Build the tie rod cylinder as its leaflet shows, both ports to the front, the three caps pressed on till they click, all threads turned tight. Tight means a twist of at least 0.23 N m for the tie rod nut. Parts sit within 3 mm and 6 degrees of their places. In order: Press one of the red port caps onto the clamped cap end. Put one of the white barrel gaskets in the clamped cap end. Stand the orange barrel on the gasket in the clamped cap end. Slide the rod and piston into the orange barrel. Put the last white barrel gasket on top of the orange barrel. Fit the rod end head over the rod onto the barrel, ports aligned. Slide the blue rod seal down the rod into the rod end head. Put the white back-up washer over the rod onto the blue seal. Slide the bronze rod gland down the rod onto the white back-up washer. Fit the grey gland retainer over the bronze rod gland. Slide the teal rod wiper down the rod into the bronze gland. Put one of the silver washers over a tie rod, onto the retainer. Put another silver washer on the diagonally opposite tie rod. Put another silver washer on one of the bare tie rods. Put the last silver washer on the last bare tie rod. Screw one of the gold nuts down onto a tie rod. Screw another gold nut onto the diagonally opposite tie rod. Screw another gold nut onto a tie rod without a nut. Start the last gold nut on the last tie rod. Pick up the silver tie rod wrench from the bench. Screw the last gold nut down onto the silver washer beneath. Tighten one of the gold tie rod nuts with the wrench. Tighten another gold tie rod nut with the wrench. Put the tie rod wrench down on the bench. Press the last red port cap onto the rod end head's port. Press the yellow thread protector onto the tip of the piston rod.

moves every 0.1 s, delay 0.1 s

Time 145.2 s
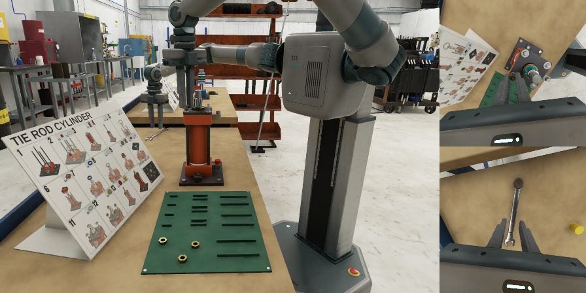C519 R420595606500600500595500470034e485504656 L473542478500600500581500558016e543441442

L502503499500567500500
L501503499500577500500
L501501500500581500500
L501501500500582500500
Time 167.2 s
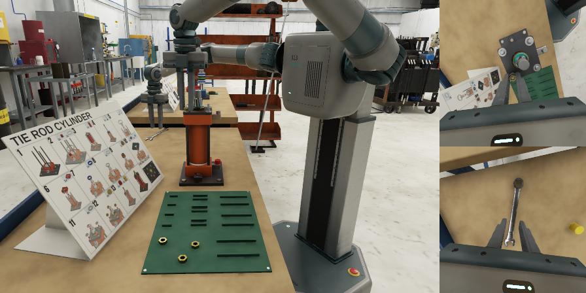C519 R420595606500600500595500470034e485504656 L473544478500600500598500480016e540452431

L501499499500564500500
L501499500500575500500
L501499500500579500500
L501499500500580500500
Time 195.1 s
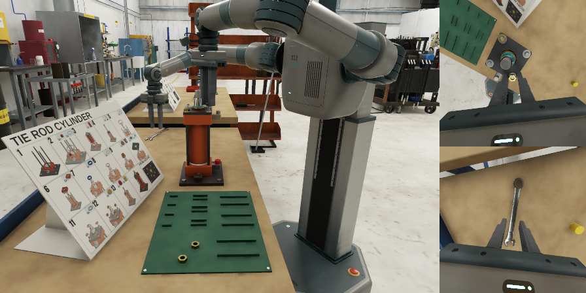C519 R420595606500600500595500470034e485503656 L490543496500600500420500559025e533474423

L502499499500426501500
L502499499500426501500
L502499500500424500500
L501498500501422501500
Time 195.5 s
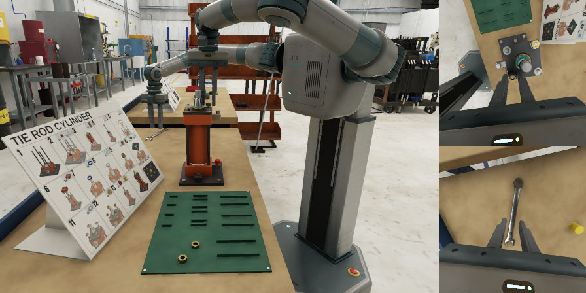C519 R420595606500600500595500470034e485503656 L490543496500600500402500482025e535469424

L501499500501420501500
L502498499501420501500
L502499499500419500500
L502499500500419500500e506475513
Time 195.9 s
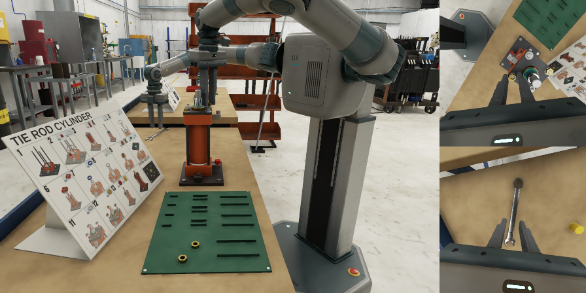C519 R420595606500600500595500470034e485503656 L490543496500600500450500414025e537462426

L501499500500419500500
L501499500500420501500
L501499499500420501500e509471517
L501499499500420501500
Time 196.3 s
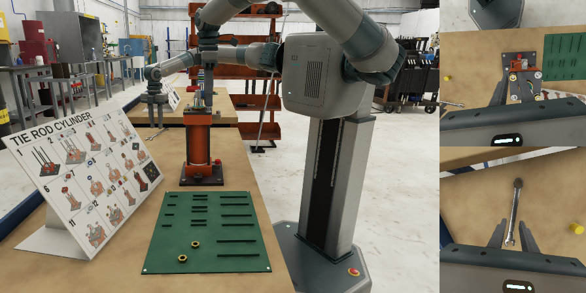C519 R420595606500600500595500470034e485503656 L490543496500600500534500406025e540453431

L501498499500420500500
L501498500500437500500
L501498500500461500475
L501499500500499501500
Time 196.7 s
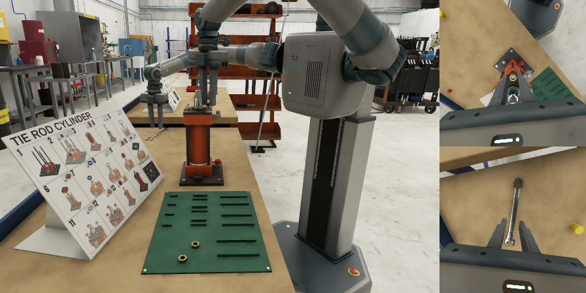C519 R420595606500600500595500470034e485503656 L490543496501600499588499452017e542445436

L501499500501534501500
L501499500501560500500
L501499500500574500500e489529482
L501499500500579500500
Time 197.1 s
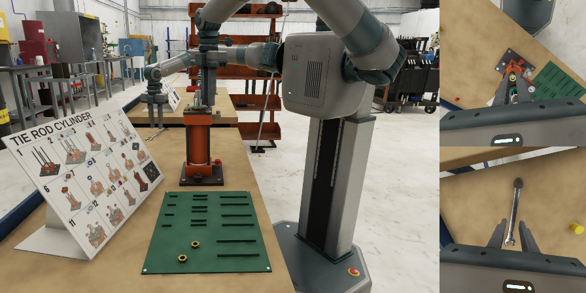C519 R420595606500600500595500470034e485503656 L490543496500600499556499417016e540451432

L501499500501580500500
L501499500501580500500
L501499500500580500500e490530488
L501499500500580500500
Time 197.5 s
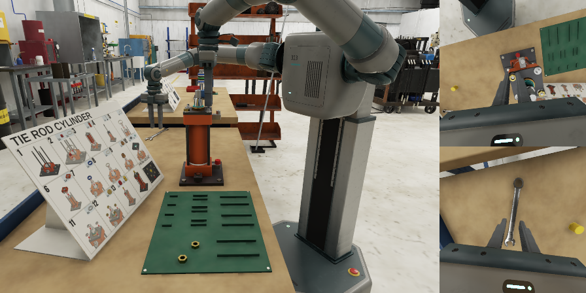C519 R420595606500600500595500470034e485503656 L490543496500600500484500401016e538458428

L501499500500580500500
L501499500500580500500
L501499500500581500500e492526494
L501499500500581500500
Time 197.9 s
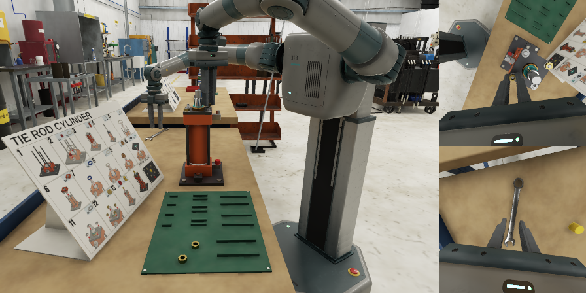C519 R420595606500600500595500470034e485503656 L490543496500600500414499448016e536466425

L501499500500581499500
L501499500500580499500
L501499500500580500500e493521499
L501499500500580500500
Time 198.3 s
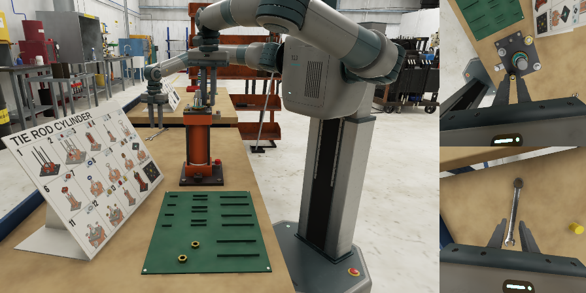C519 R420595606500600500595500470034e485503656 L490543496500600500410500543016e533475423

L501499500500581500500
L501499500500581500500
L501499500500581500500
L501499500499580500500e494516503
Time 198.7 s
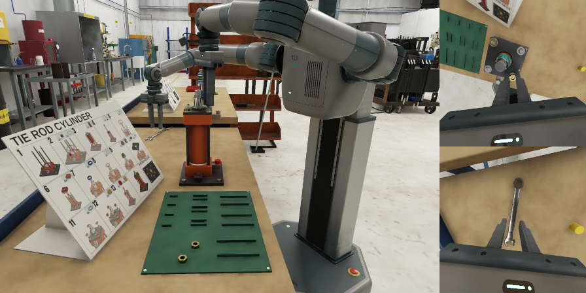C519 R420595606500600500595500470034e485503656 L490543496500600500475500597016e532482422

L501499500499580500500
L501499500499580500500
L501499500500580500500
L501499500500563500500
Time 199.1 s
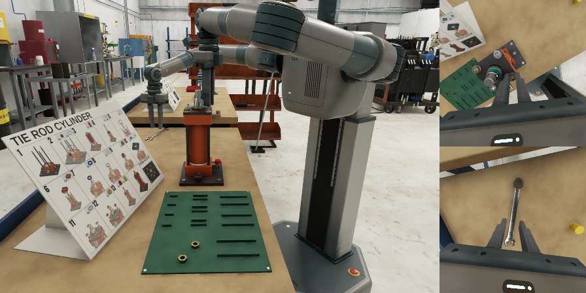C519 R420595606500600500595500470034e485503656 L490543496500600500557500582016e531487422

L501499500500540500500
hold
hold
hold
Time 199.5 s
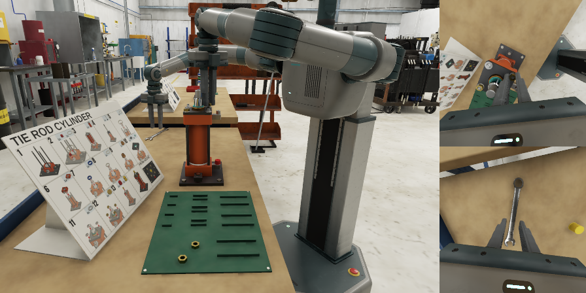C519 R420595606500600500595500470034e485503656 L490543496500600500582500558016e530489422

hold
L501499500500476501510
L501499500500451501509e502490500
L501499500500431500500
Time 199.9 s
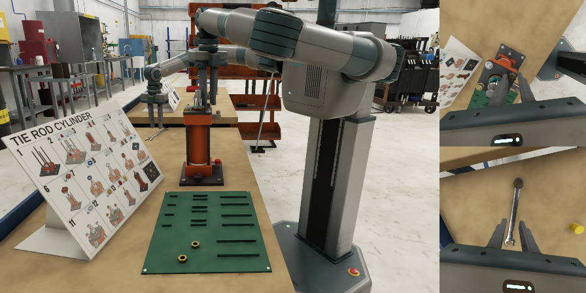C519 R420595606500600500595500470034e485503656 L490543496500600500570500572025e530488422

L502499499500423500500
L502499500500421500500e503483502
L502499499500420500500
L502499500501420500500
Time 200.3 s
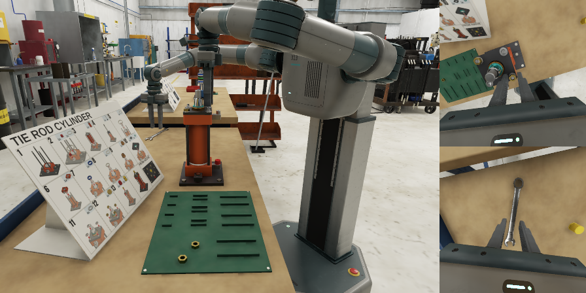C519 R420595606500600500595500470034e485503656 L490543496500600500493500600025e531482422

L502499500501419500500
L501499500501419501500
L501499499500419500500e504480504
L501499500500420500500
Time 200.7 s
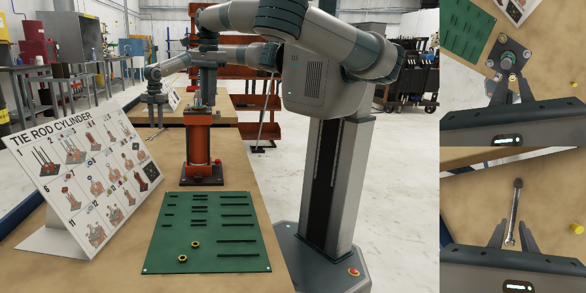C519 R420595606500600500595500470034e485503656 L490543496500600500419500559025e533477423

L501499500500420500500
L502499500500420501500
L501499499500419501500
L502499499501419501500e506477506
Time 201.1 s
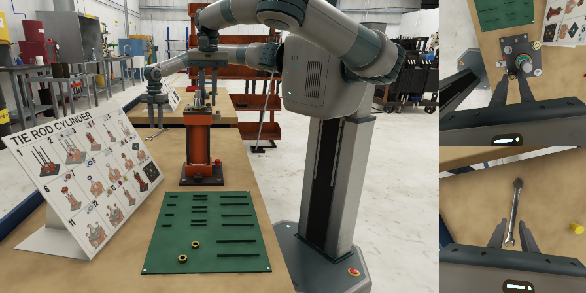C519 R420595606500600500595500470034e485503656 L490543496500600499401500487025e534472424

L502499500501419501500
L502499500501420501500
L502499500500420500500
L501498499500420500500e507474513
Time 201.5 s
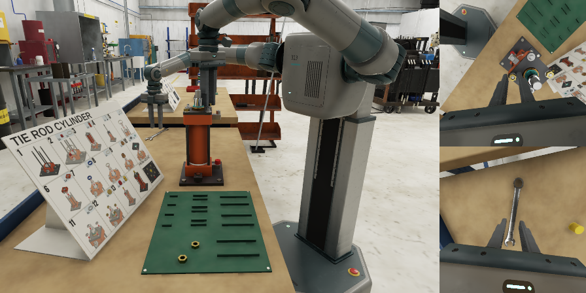C519 R420595606500600500595500470034e485503656 L490543496500600500456500410025e537462426

L501498499500419500500
L501498499500419501500
L501499500500419501500
L501499500500420501500e509470520
